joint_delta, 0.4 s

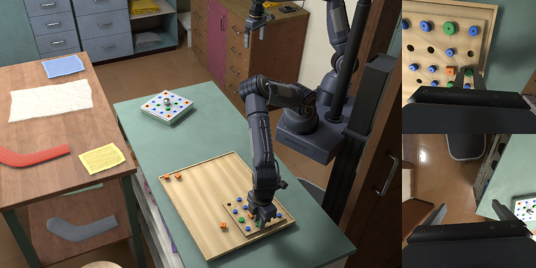R joints -33 32 5 75 -19 86 41, 446 -1 309, 0 0 -100, 0 100 0, 110. L joints 82 40 -47 77 43 61 -67, -107 685 47, -1 0 -100, -93 36 1, 20. Torso joints 562. Base. Camera -536 1451 1157, 52 -57 -64, -74 -67 -1

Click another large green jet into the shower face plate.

R500500500501500499500500 L507506506495505504497480 B500500500
